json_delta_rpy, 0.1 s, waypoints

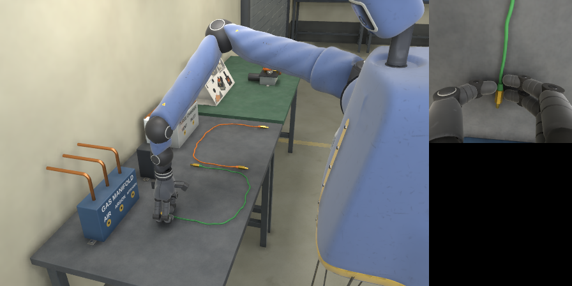R 700 -128 3, 1 0 -100, -5 100 0, 11, tips 0 -18 159, 15 13 160, -15 17 160. Base. Camera 181 858 900, 28 -83 -48, -95 -30 -3

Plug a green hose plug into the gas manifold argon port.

{"arm": {"position": {"x": -0.1, "y": 0.4, "z": -0.5}, "rotation": {"roll": 0.3, "pitch": 0.2, "yaw": -0.6}, "grip": 0.06, "thumb": {"thumb_x": 0.0, "thumb_y": -1.0, "thumb_z": 0.0}, "index": {"index_x": 0.0, "index_y": -6.1, "index_z": 0.5}, "middle": {"middle_x": 0.0, "middle_y": 0.8, "middle_z": -0.2}}, "base": {"forward": 0.0, "left": 0.6, "turn_left": 0.0}}
